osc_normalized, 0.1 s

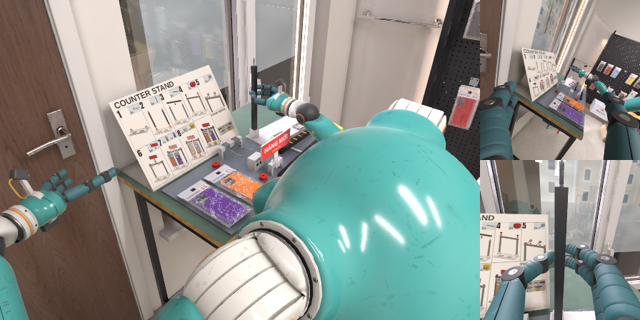R 611 -490 208, 99 -14 1, -14 -99 7, 10, tips 0 -14 145, 12 14 146, -12 12 146. L 513 186 275, 33 -94 -7, -89 -33 32, 126, tips 0 75 145, 12 -74 147, -12 -74 147. Base. Camera -140 422 713, 56 -61 -55, -75 -66 -3

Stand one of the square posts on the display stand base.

[0.000, -0.001, -0.014, 0.000, 0.000, 0.000, 1.00, 0.000, 0.000, 0.000, 0.000, 0.000, 0.000, 0.000, 0.000, 0.000, 0.000, 0.000, 0.000, 0.000, 0.000, 0.000, -1.00, 0.000, 0.000, 0.000, 0.000, 0.000, 0.000, 0.000, 0.000, 0.000, 0.000, 0.000, 0.000]
